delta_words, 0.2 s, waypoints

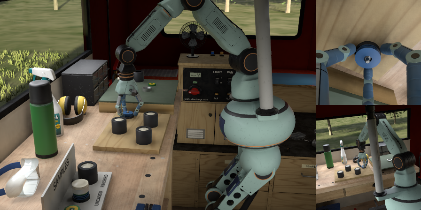R -128 567 1526, 1 100 1, -99 0 12, 48, tips 0 -32 146, 27 15 146, -28 15 146. Base. Camera 609, 0 33 94, 100 0 0

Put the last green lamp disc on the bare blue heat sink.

R right 0 cw 1 open 5t500498500i502501500m498501500 B500500500
